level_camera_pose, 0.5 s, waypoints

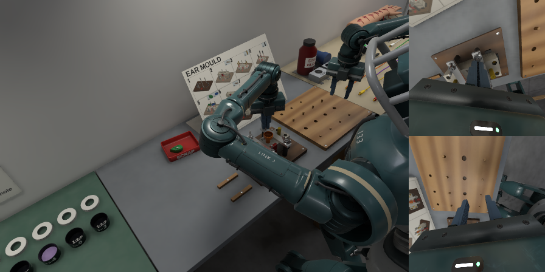R 421 615 842, 0 100 0, 82 0 -58, 38. L 148 662 754, 1 100 0, 100 -1 6, 3. Base. Camera 751, -7 67 73, 99 10 0
R605654460500600500582500442038 L537666439501600500600499506003 B500500500

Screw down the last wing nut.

L537666439501600500600499506014
